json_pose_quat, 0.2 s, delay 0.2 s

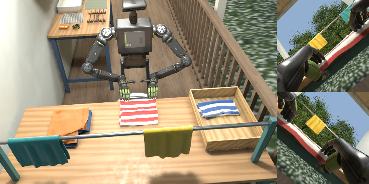R 447 -88 792, 82 3 -58, 56 18 81, 37, tips 15 22 125, 21 76 125, 4 73 125, -12 72 122, -28 73 109. L 444 99 792, 81 -6 -59, -57 18 -80, 37, tips 15 -22 124, 21 -76 125, 4 -72 125, -13 -72 122, -28 -74 109. Base. Camera 1867 -48 2119, -75 3 -66, 6 100 -3
{"right": {"position": [0.447, -0.088, 0.792], "rotation": [0.343, 0.563, 0.687, 0.306], "gripper": 0.037, "thumb": [0.015, 0.022, 0.125], "index": [0.021, 0.076, 0.125], "middle": [0.004, 0.073, 0.125], "ring": [-0.012, 0.072, 0.122], "little": [-0.028, 0.073, 0.109]}, "left": {"position": [0.444, 0.099, 0.792], "rotation": [0.330, -0.561, 0.692, -0.312], "gripper": 0.037, "thumb": [0.015, -0.022, 0.124], "index": [0.021, -0.076, 0.125], "middle": [0.004, -0.072, 0.125], "ring": [-0.013, -0.072, 0.122], "little": [-0.028, -0.074, 0.109]}, "base": [0.000, 0.000, 0.000]}

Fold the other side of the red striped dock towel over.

{"right": {"position": [0.457, -0.088, 0.801], "rotation": [0.339, 0.565, 0.687, 0.306], "gripper": 0.027, "thumb": [0.015, 0.030, 0.125], "index": [0.021, 0.078, 0.125], "middle": [0.004, 0.064, 0.125], "ring": [-0.012, 0.064, 0.122], "little": [-0.028, 0.064, 0.109]}, "left": {"position": [0.454, 0.099, 0.802], "rotation": [0.334, -0.563, 0.691, -0.307], "gripper": 0.029, "thumb": [0.015, -0.028, 0.124], "index": [0.021, -0.077, 0.126], "middle": [0.004, -0.065, 0.126], "ring": [-0.013, -0.063, 0.122], "little": [-0.028, -0.065, 0.109]}}
